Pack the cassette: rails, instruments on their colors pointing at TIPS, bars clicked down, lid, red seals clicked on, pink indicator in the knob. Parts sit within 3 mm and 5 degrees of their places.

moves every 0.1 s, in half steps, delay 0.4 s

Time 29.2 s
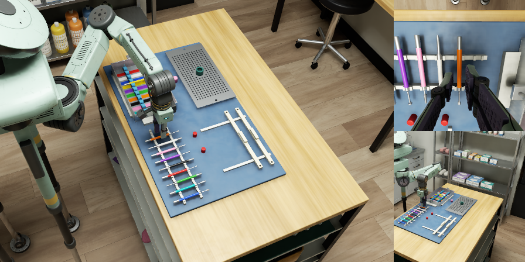C553 R488811482500600500458500591019e435752556

R500504500
hold
hold
R500490500
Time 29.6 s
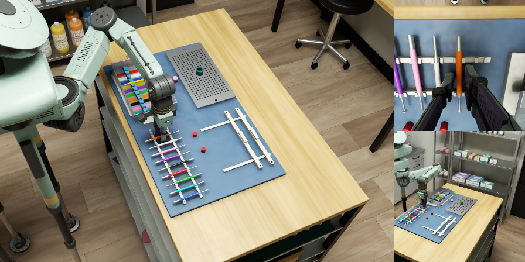C553 R488814482500600500459500591009e436754556

R499474502
R497446508
R494426520
R485422546500498500500e447480507
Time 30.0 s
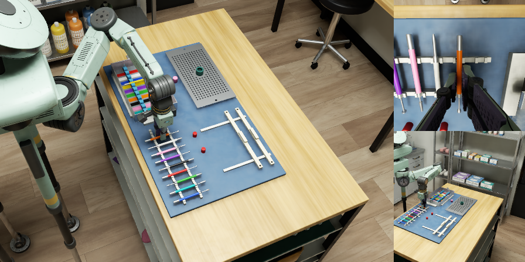C553 R488814482500600500459500591006e436753556

R477436569e424492515
R469460590
R464484601
R462502608e392524515
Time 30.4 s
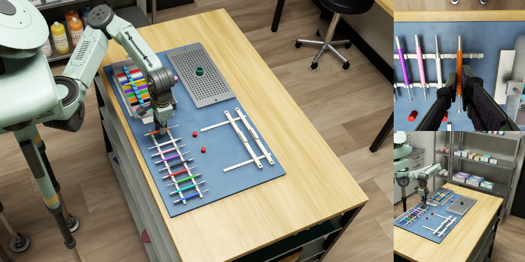C553 R487803485501600500459501591006e430750557

R463510606e391506503
R463518606e395510498
R465528600e405506490
R470544593e418514489
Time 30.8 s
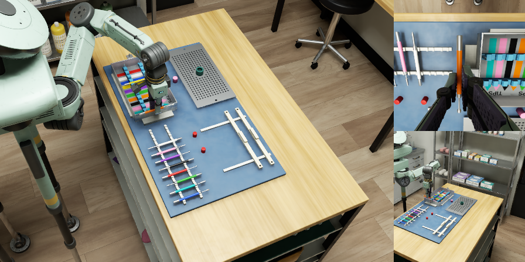C553 R481796504501600499459501591006e410755561

R474554577502498501500e439526494
R484556547e463536501
R492550522e482526502
R498540506
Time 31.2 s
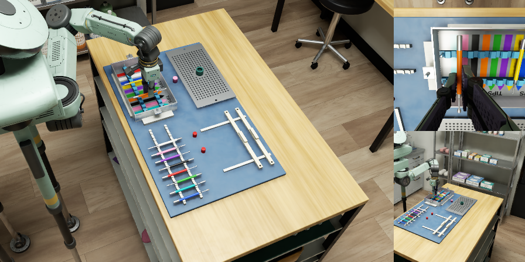C553 R473800525500600499458501591006e390757560

R499526502
R500514500
hold
hold
